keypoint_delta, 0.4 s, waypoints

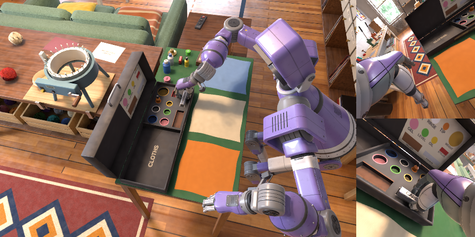R -15 1050 811, 1 100 0, -98 1 21, 23, tips 15 28 125, 24 65 125, 7 65 125, -10 40 65. L 117 888 218, 0 100 0, 98 0 -18, 96, tips 15 12 123, 21 -106 124, 4 -106 125, -13 -107 122. Base. Camera 1096, -4 84 54, 100 4 0

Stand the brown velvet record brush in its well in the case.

R500478500504500498495500502t500500500i500499500m500500500r500500500 L500500500
